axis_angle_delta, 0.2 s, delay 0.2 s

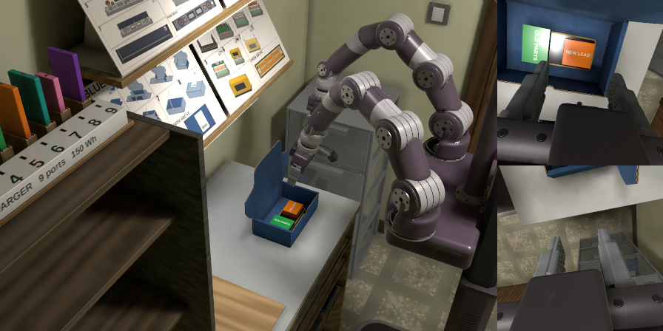R 479 -201 253, 1 21 -98, 100 -2 0, 40. L 484 -35 173, 25 0 -97, 0 -100 0, 69. Base. Camera -89 1360 1347, 38 -70 -60, -88 -47 -1

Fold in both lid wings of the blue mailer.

right position: 0.0 0.0 0.0
left position: -1.5 4.1 1.8; rotation: 0.10 -0.06 -0.99 24.7; gripper: 4.5
